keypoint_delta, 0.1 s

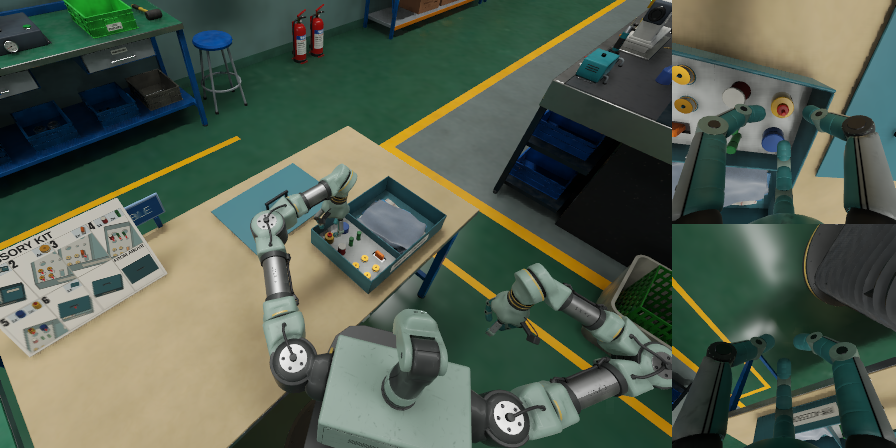R 502 913 408, 0 100 0, -97 0 24, 27, tips 0 -21 146, 19 11 147, -19 11 147. L 35 961 789, -10 99 0, -99 -10 3, 49, tips 0 33 147, 28 -16 147, -28 -16 147. Base. Camera 1062, 4 77 64, 100 -5 0

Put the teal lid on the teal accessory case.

Rt500500500i500500500m500500500 L488480505501501504510499496t500500500i500500500m500500500 B500500500
